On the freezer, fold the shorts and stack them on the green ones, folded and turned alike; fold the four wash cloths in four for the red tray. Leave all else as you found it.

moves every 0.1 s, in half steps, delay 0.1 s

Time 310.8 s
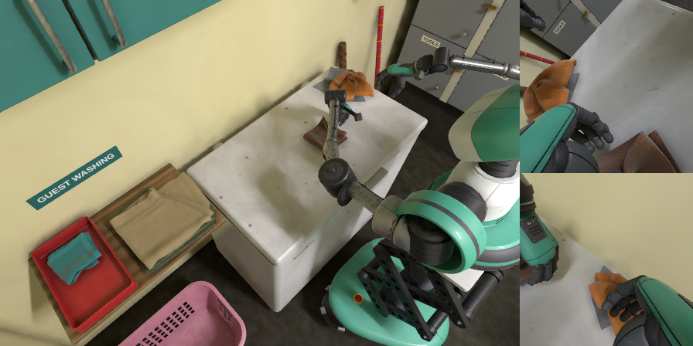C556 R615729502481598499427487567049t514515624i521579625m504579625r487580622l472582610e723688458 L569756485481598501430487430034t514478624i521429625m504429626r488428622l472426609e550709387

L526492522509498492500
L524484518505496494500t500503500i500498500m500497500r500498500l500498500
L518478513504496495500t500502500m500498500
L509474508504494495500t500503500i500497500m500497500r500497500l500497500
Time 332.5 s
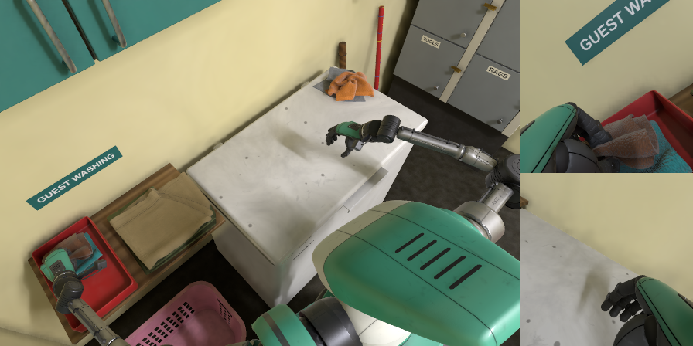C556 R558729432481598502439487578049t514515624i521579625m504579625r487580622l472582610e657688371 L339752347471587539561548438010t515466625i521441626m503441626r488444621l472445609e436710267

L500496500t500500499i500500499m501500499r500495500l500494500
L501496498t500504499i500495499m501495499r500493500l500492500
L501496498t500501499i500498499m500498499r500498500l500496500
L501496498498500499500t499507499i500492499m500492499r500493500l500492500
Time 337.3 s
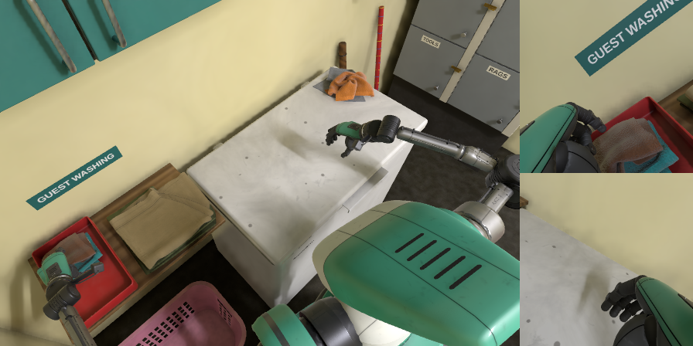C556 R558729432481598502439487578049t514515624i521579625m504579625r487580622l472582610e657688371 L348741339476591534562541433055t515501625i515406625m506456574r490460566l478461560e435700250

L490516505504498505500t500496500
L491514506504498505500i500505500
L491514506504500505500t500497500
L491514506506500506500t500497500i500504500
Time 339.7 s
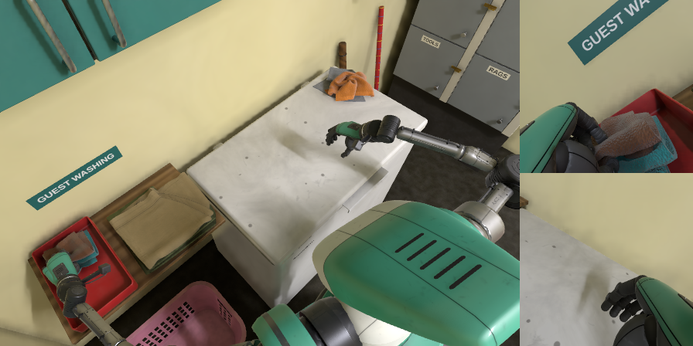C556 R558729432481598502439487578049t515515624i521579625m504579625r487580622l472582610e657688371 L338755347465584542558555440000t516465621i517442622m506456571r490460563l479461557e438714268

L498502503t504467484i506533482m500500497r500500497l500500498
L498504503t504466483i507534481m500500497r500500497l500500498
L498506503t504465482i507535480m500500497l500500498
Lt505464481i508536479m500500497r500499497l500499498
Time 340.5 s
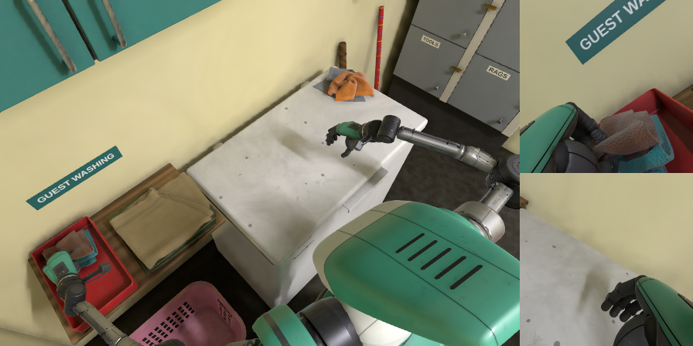C556 R559729432481598502439487578049t515515624i521579625m504579625r487580622l472582610e657688371 L338755348465584543558555440000t516463622i516442624m507455563r490458557l478459551e438715270

Lr500499499l500499499
Lr500498499
L502504497
L508504491
L511504486e497492463
L512502484i508538477e497490463
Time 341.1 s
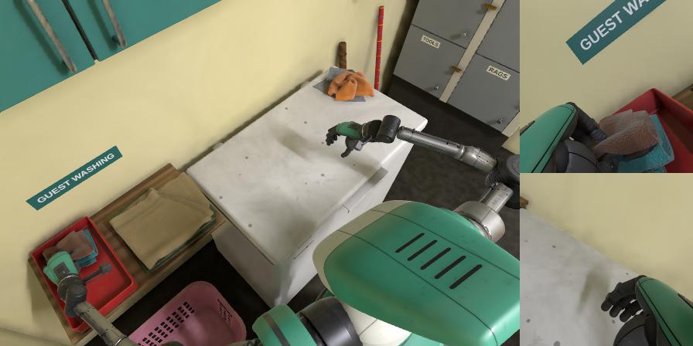C556 R558729432481598502439487578049t514515624i521579625m504579625r487580622l472582610e657688371 L339756347465583543558555440000t516463622i516441624m507455563r490457556l478458551e437714266

L512502484
L512502488
L509504489
L507502492
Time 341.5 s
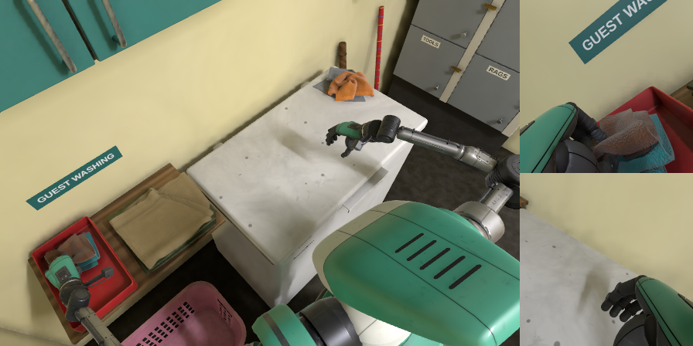C556 R559729432481598502439487578049t515515624i521579625m504579625r487580622l472582610e657688371 L341755345465583543558555440000t516463622i516441624m507455563r490457556l478458551e437713260

L503500495
L501498498
L500494500
L500490500
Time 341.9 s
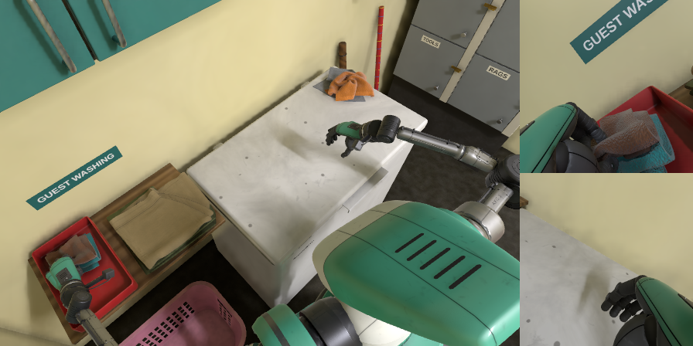C556 R558729432481598502439487578049t515515624i521579625m504579625r487580622l472582610e657688371 L342755344465584543558555440000t516463622i516441624m507455563r490457556l478458551e437712259

L501486498
L501482498
L500478500
L500476500
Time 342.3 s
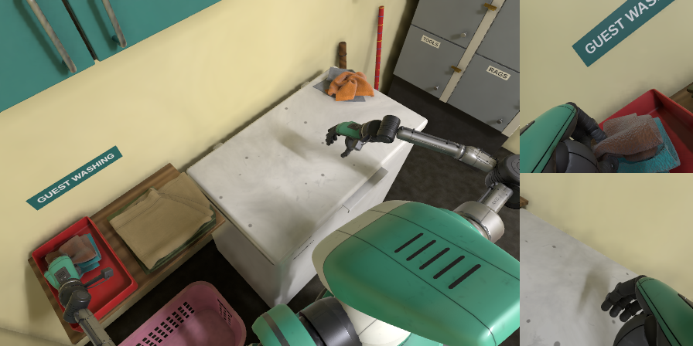C556 R558729432481598502439487578049t515515624i521579625m504579625r487580622l472582610e657688371 L342752344465584542558555440000t516463622i516441624m507455563r490457556l478458551e436709257

L500480500
hold
L500496500
hold
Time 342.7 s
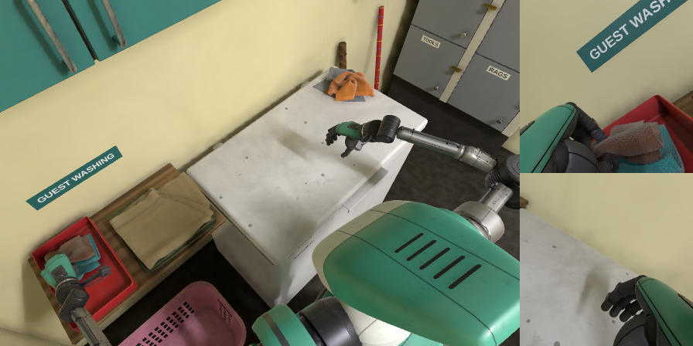C556 R558729432481598502439487578049t515515624i521579625m504579625r487580622l472582610e657688371 L342749344465584542558555440000t516463622i516441624m507455563r490457556l478458551e436708257

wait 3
L499496502t504466482i507537479
L498494503t504469485i507534482
L497494505t503476490i505527488m500500502r500501502l500501501
L497494505t500492498i501509497m500501505r500501503l501502505
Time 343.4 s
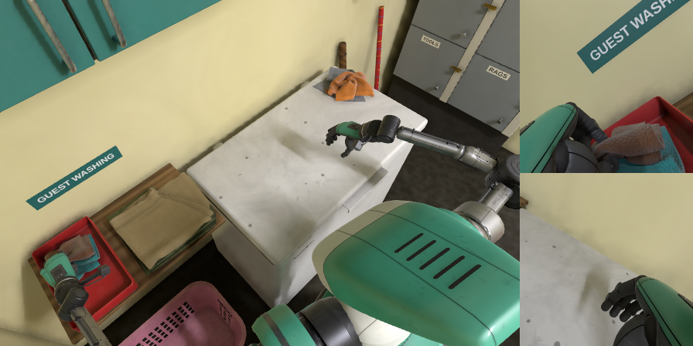C556 R558729432481598502439487578049t514515624i521579625m504579625r487580622l472582610e657688371 L341748344465584542558555440001t515464623i516442624m507455563r490457556l478458551e436708257

L497494505t500506501i499493500m500503508r500502508l500501505
L497494505t500504501i500495501m500501509r500501505l501502507
L497494505t500509501i499491501
L498494503t500510500i499491500r500500502
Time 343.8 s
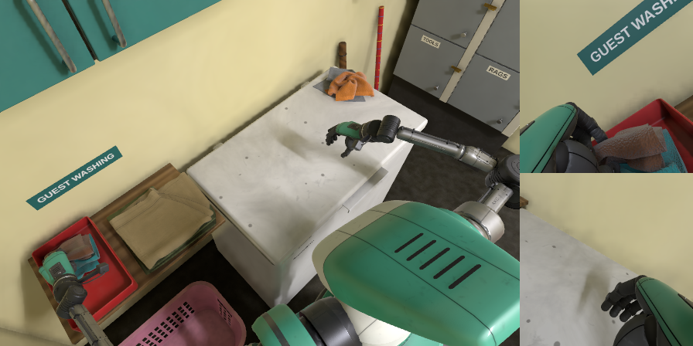C556 R558729432481598502439487578049t515515624i521579625m504579625r487580622l472582610e657688371 L340747345465584542558555440008t515470624i516436626m507457572r490459563l478461558e435708259

L499496502t500508500m499499502r500500502
Lt500502500i500498500r500500502
Li500501500r500500502
Lt500498500i500502500
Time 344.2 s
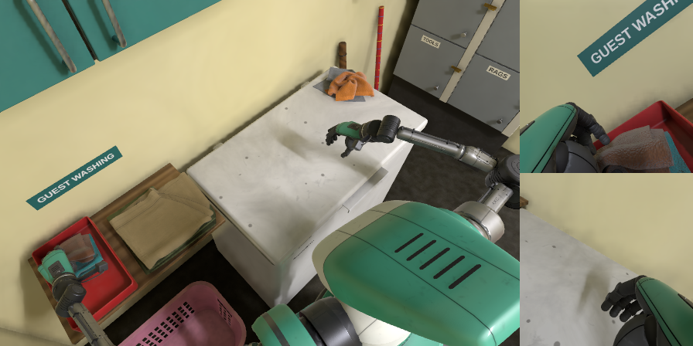C556 R558729432481598502439487578049t515515624i521579625m504579625r487580622l472582610e657688371 L340747346465584542558555440019t515477624i515429625m506456574r490459566l479461559e435707259

Lr500501501
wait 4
L501504498t500499500i500501500
L502506497t501490498i501510498m500500498r500500499l500499499
Lt500498500i500502500m501500500r499500500l500499500
L501502498t500497500i500504500r500500501
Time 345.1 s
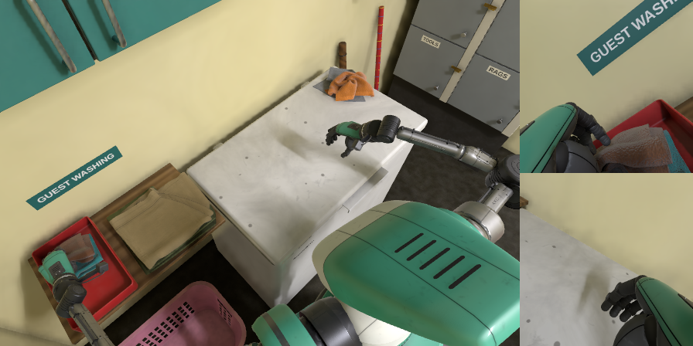C556 R558729432481598502439487578049t515515624i521579625m504579625r487580622l472582610e657688371 L340747345465584542558555440012t515472624i516435625m506456573r490460566l479461559e436708259

L503504499t500499501m500500501r500500501l500500501
L503504499t500497500i500503500
Lt500490497i501510497m500500499r500500499
Lt502473490i504526490m500500497r500500497l501500497
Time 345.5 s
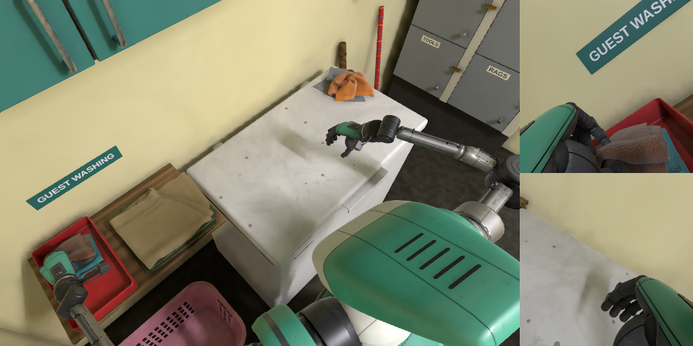C556 R558729432481598502439487578049t514515624i521579625m504579625r487580622l472582610e657688371 L341748345465584542558555440009t515471624i516436625m506456574r490460566l478461560e436708259

Lt504462481i507536480
Lt505464481i508534480m500500497r500500497
Lt504464481m500500497r500500497l501500498
L501500498i507534480m500500497r500500497l501500498
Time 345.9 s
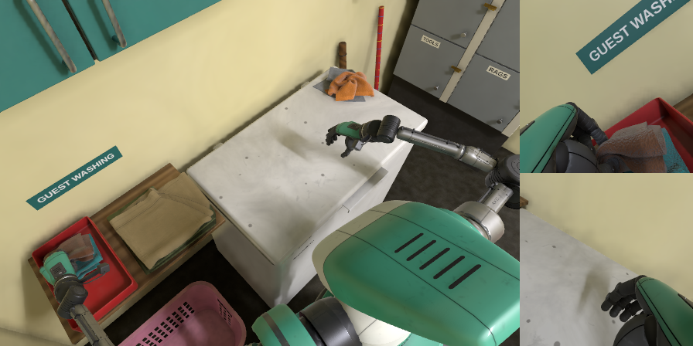C556 R558729432481598502439487578049t515515624i521579625m504579625r487580622l472582610e657688371 L341748345465584542558555440000t516464623i516443623m507456571r490460563l479461557e436708259

Lt505464480m500500497r500500497l500500498
Lt505463480i508536479m500500497r500500497l500500498
Li508536478m500500497l500500498
L499496502t505462479i508537478m500500497r500499497l500499498
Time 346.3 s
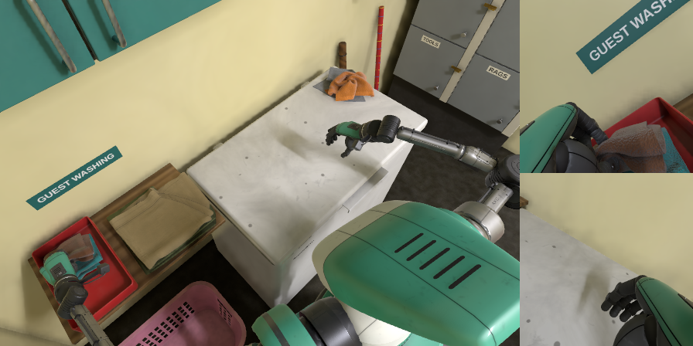C556 R558729432481598502439487578049t515515624i521579625m504579625r487580622l472582610e657688371 L341748345465584542558555440000t516464623i516442624m507456567r490460559l479460554e436708258

L498492503498500499500m500500497l500499498
L497484505497500498500
L494480506496500495500i508538477m500499498r500499499l500499499
L493474508494500494500
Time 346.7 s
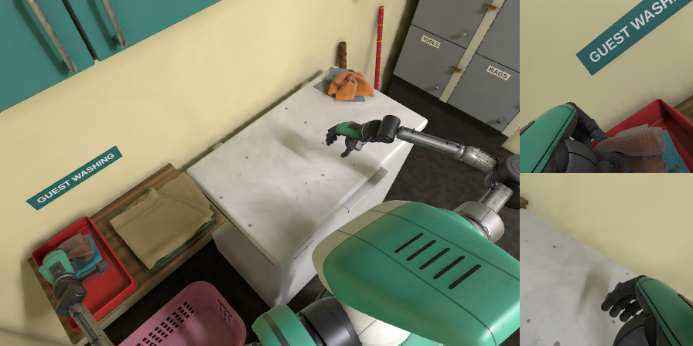C556 R558729432481598502439487578049t515515624i521579625m504579625r487580622l472582610e657688371 L340746346466585541559553439000t516463623i516442624m507456564r490459557l479459552e435706260

L494472510494500494500r499499499l500499499
L492470509495500497500r499499499
L492472509495500497500r499498499
L492472509496500495500
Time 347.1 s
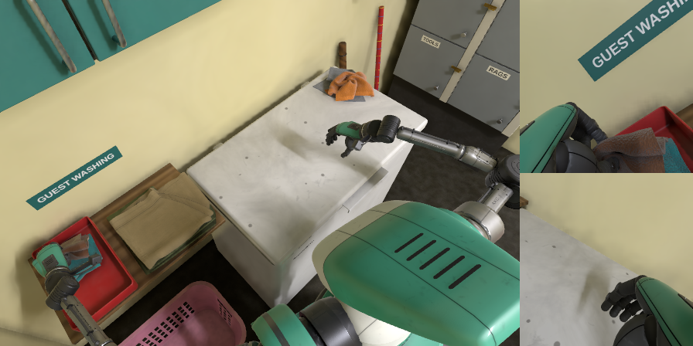C556 R558729432481598502439487578049t515515624i521579625m504579625r487580622l472582610e657688371 L339741348469587538561549437000t516463623i516443624m507455563r490458556l478458551e434704264

L492474509496500495500r500499500
L493474512495500497500t505461478
L491472511495500497500
L490472513497498498500
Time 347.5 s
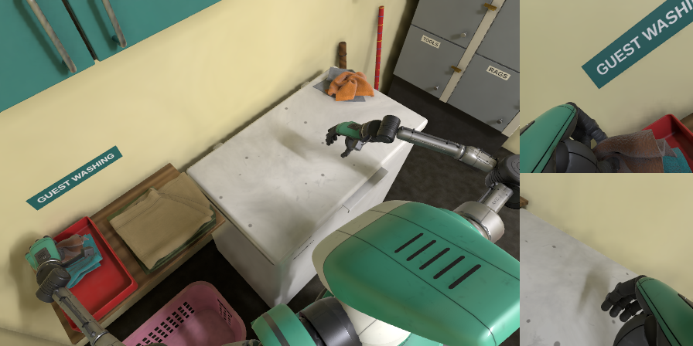C556 R558729432481598502439487578049t515515624i521579625m504579625r487580622l472582610e657688371 L337736349472589535562545436000t516464623i516443624m507455563r490457556l478458551e433702268

L488472512497498498500
L490472513497498498500
L490472513497500498500
L493482508
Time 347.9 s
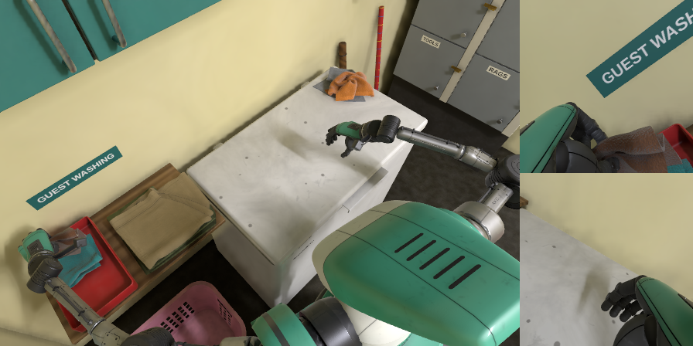C556 R558729432481598502439487578049t515515624i521579625m504579625r487580622l472582610e657688371 L335730352474591532564542435000t516464623i516443624m507455563r490457556l478458551e433698277

hold
hold
hold
hold
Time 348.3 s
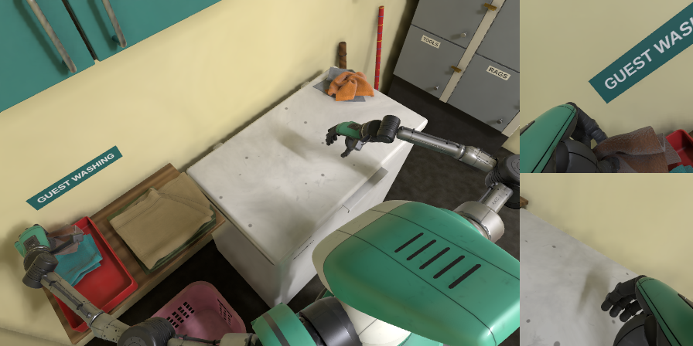C556 R558729432481598502439487578049t515515624i521579625m504579625r487580622l472582610e657688371 L334728353474591532564541435000t516463623i516443624m507455563r490457556l478458551e433697278

hold
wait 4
L500498500
L496492502503498502500
L493484508505498503500
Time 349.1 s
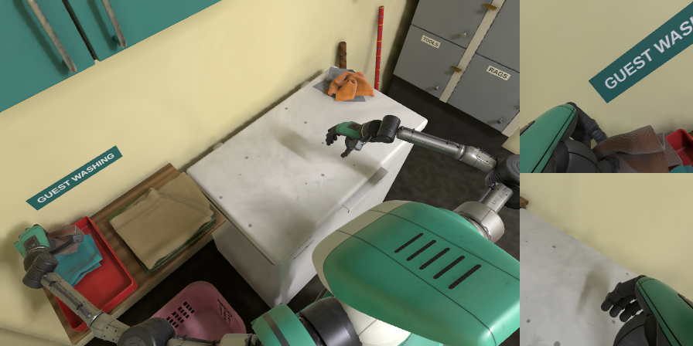C556 R558729432481598502439487578049t515515624i521579625m504579625r487580622l472582610e657688371 L334728353474591532564541435000t516463623i516443624m507455563r490457556l478458551e433697278

L492482509506498506500
L491480511508498507500
L490482508508498507500
L490482508506498506500
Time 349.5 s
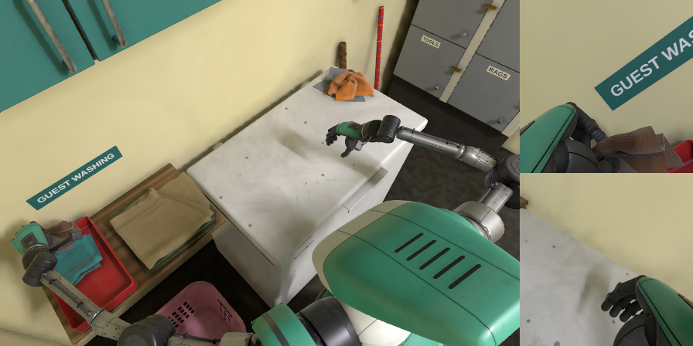C556 R558729432481598502439487578049t515515624i521579625m504579625r487580622l472582610e657688371 L332724355469588536563547439000t516463623i516442624m507455563r490457556l478458551e433696280

L495490504502498504500
hold
hold
L500498500
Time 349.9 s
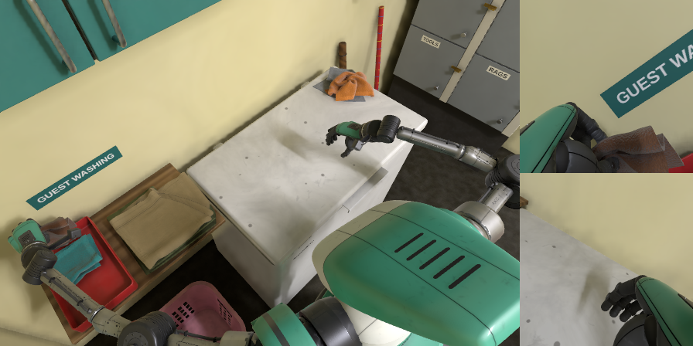C556 R558729432481598502439487578049t515515624i521579625m504579625r487580622l472582610e657688371 L331722356467587537563550440000t516463623i516442624m507455563r490457556l478458551e434696281

hold
hold
hold
hold
